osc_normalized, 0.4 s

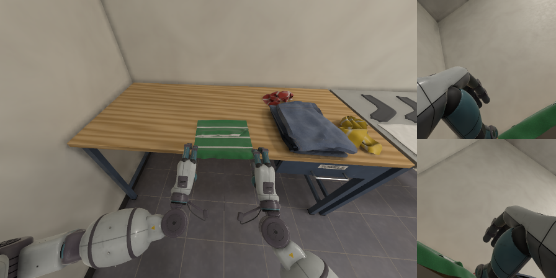R 606 -157 850, 95 4 -30, 30 1 95, 50, tips 21 23 153, 30 93 155, 5 93 154. L 604 104 849, 95 -1 -30, -30 0 -95, 51, tips 21 -22 153, 30 -93 155, 5 -93 154. Base. Head 5 45. Camera 235 8 1327, 70 6 -71, 9 -100 0

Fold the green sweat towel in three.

[-0.017, 0.026, -0.257, 0.000, -0.253, -0.045, 0.16, 0.000, 0.000, 0.000, 0.000, 0.000, 0.000, 0.000, 0.000, 0.000, -0.020, -0.031, -0.259, 0.002, -0.247, 0.026, 0.15, 0.000, 0.000, 0.000, 0.000, 0.000, 0.000, 0.000, 0.000, 0.000, 0.000, 0.000, 0.000, 0.000, 0.000]
